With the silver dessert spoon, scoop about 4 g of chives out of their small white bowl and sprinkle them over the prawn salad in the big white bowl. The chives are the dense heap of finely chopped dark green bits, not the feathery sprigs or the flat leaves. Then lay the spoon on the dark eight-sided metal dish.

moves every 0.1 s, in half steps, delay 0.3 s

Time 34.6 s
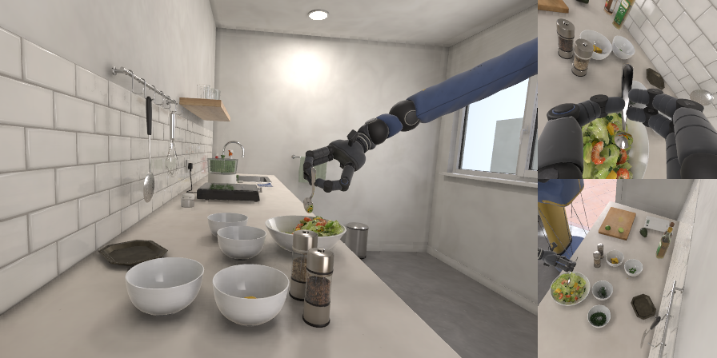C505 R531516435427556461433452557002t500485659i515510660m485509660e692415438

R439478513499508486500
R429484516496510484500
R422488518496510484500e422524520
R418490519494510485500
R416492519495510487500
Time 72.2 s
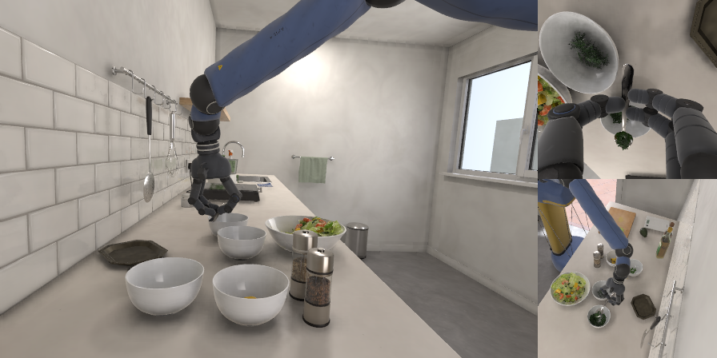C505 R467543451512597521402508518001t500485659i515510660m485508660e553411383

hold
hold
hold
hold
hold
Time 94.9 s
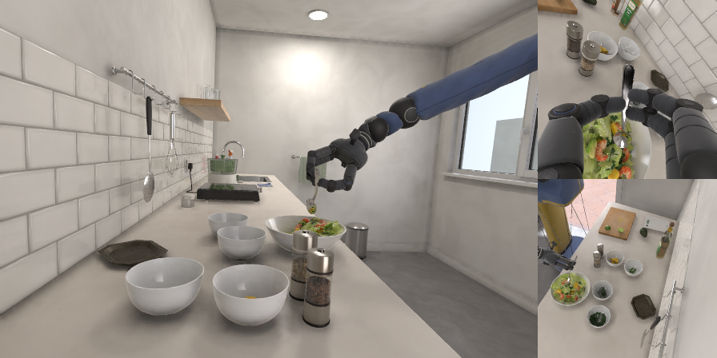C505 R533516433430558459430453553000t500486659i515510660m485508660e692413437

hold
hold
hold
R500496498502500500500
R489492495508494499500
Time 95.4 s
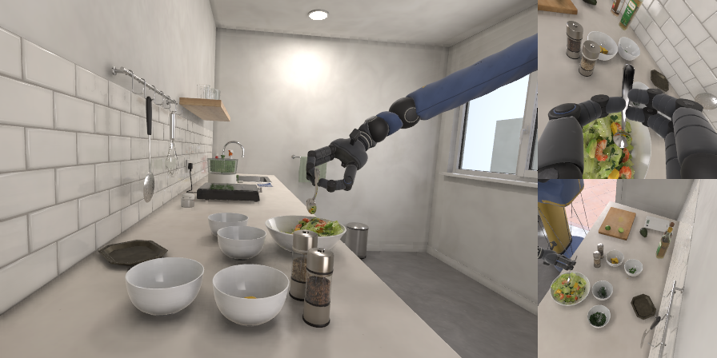C505 R533516433430558459430453553000t500486659i515510660m485508660e692413437

R477490492516488496500
R467492491520484496500
R461494490520482496500
R455496491522480496500
R451500491522478496500
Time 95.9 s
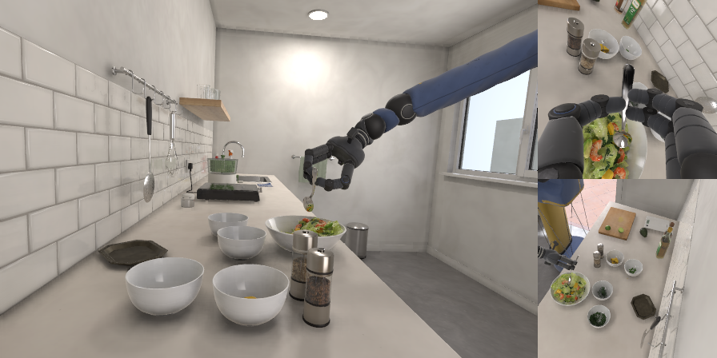C505 R530515433433562459427451547000t500486659i515510660m485508660e688411437

R449504489522476498500
R447506490522478498500e425516512
R447508492522478498500e425522512
R449508491520478498500e427532514
R451510491518478498500e431546517
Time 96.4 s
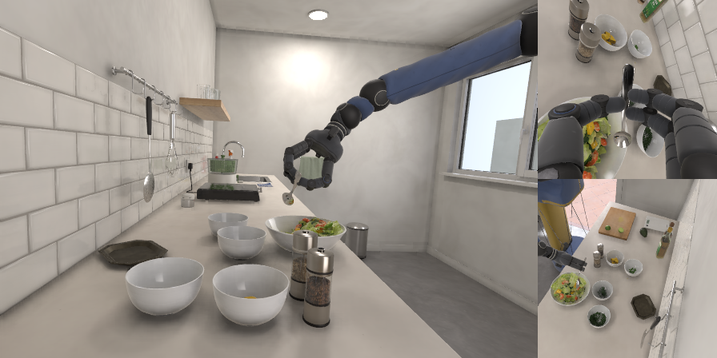C505 R518516431443572460418447522000t500486659i515510660m485508660e670409439

R453508491516482498500e435548515
R457508493514484499500e437542511
R461506492514484499500e439538509
R463506492514484499500e444534506
R467508493512486499500e444524500
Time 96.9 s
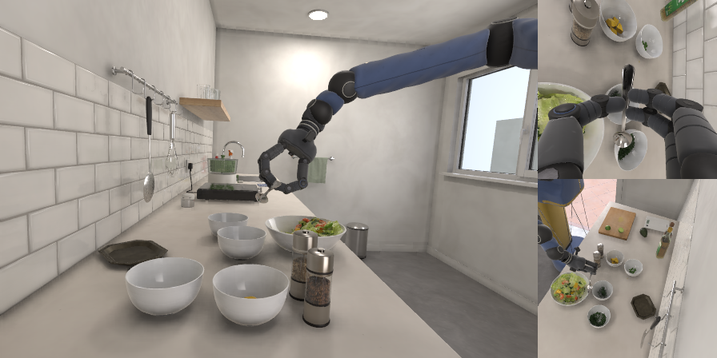C505 R503520430453580462415448495000t500486659i515510660m485508660e652417442

R467508493510488499500e443512494
R467506493510488499500e442496488
R467508493512486499500e438480481
R465508494512486501500e433474475
R461510492510486501500
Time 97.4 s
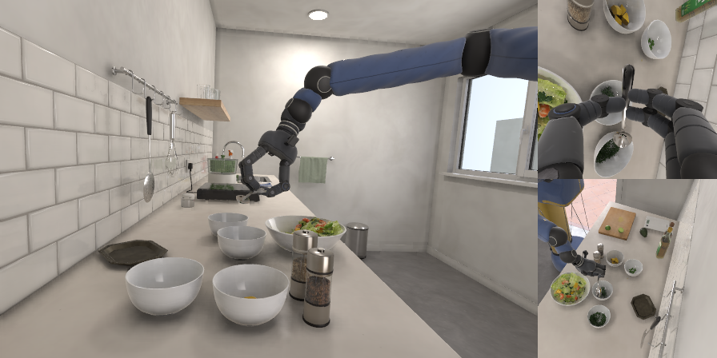C505 R493523429460584464416451478000t500486659i515510660m485508660e638423442

R461510492510484499500
R457512493512482499500
R451514491516480500500
R445516492516478500500
R439518491516476500500
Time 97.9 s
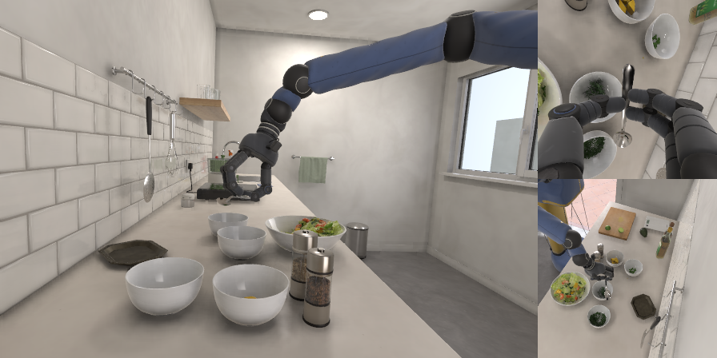C505 R483527428466588467420455461000t500486659i515510660m485508660e620415435

R435522491518474500500
R432524489520472500500
R432524489520472500500
R435524491520472500500
R437522491520472500500
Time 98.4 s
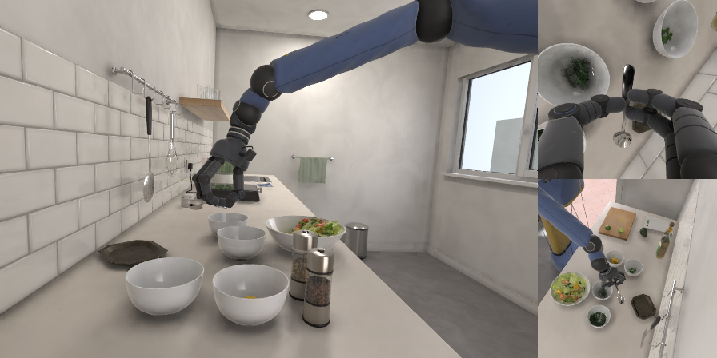C505 R467534427474593474430464438000t500486659i515510660m485508660e594409421

R441520490520472500500
R445520490518474498500
R451518493516476500500
R455516495516478500500
R461514494514480500500
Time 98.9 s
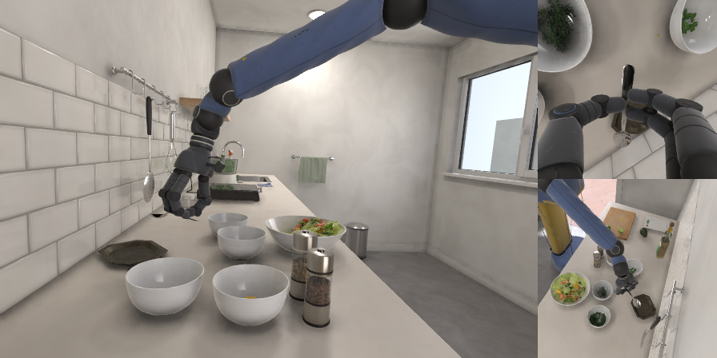C505 R448541425482597485450478416000t500486659i515509660m485508660e568412401

R465510492512484501500
R481504496508490501500
R496498496
hold
R504494500
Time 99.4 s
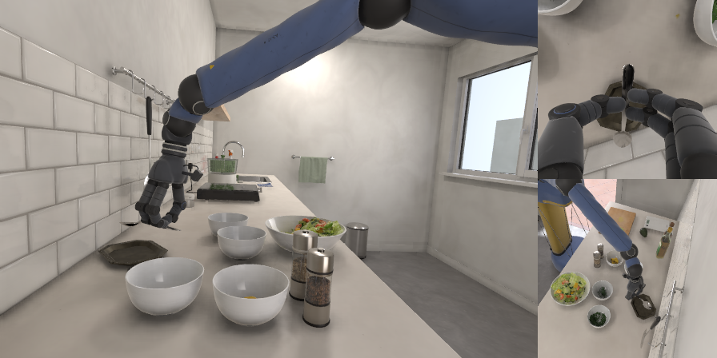C505 R436547424486599494468490406000t500486659i515509660m485508660e552419387

hold
R502496498
hold
hold
hold
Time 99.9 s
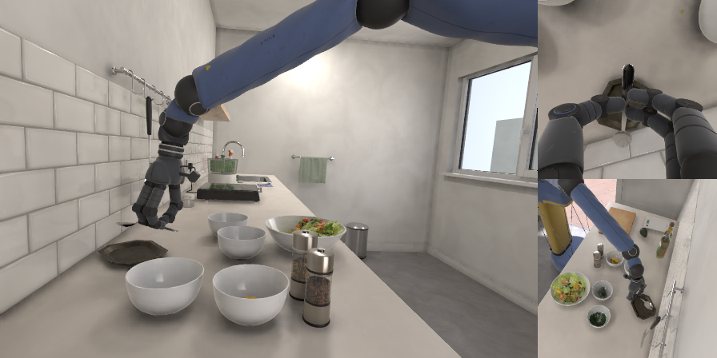C505 R435547424486599495470491405000t500486659i515509660m485508660e551419386

hold
hold
hold
hold
hold
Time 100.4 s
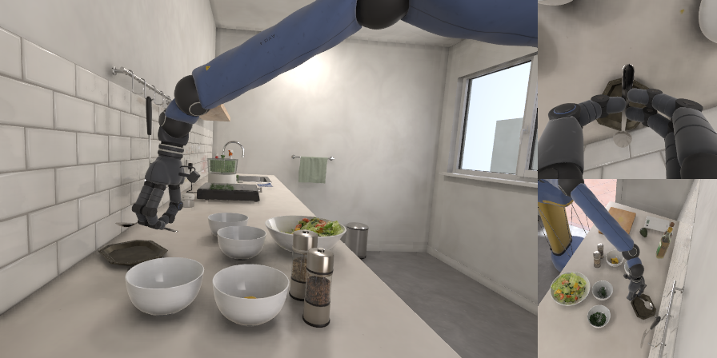C505 R435547424486599495469491405000t500486659i515509660m485508660e551419386

hold
hold
hold
hold
hold
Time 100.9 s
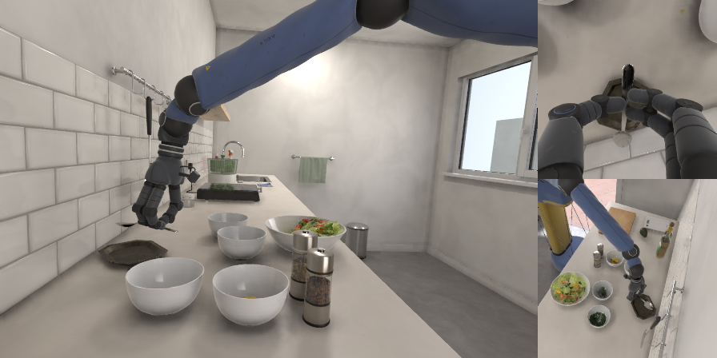C505 R435547424486599495469491405000t500486659i515509660m485508660e551419386

hold
hold
hold
hold
hold
